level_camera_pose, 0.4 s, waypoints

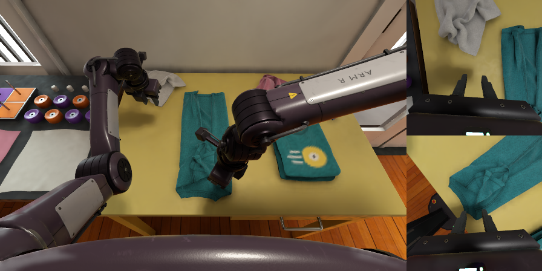R 47 526 218, -15 98 10, 50 -1 87, 35. L -194 536 514, 5 97 26, 98 0 -18, 33. Base. Head 0 56. Camera 1419, 0 83 56, 100 0 0
R512632305485598510550499587035 L451634379505597526598500482033 B500500500 E500500

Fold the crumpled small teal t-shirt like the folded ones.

R513632305484598509550500587035 L452634380505597525598500482033 B502498500
